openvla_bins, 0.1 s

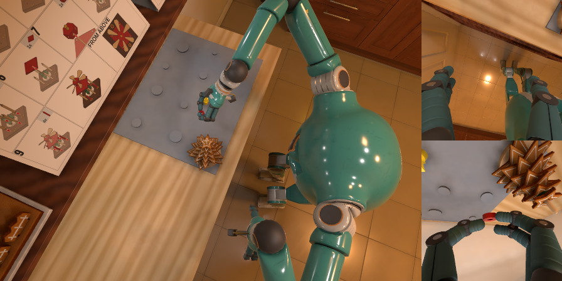R -40 -103 952, -53 50 68, 24 86 -45, 14, tips 0 -20 130, 12 14 132, -12 10 131. L 127 290 780, -2 31 95, 10 -94 31, 126, tips 0 75 145, 12 -74 147, -12 -74 147. Base. Camera 1058, 2 -31 -95

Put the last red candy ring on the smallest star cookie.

131 140 115 128 128 128 24 128 128 128 128 128 128 128 128 128 128 128 128 128 128 128 255 128 128 128 128 128 128 128 128 128 128 128 128
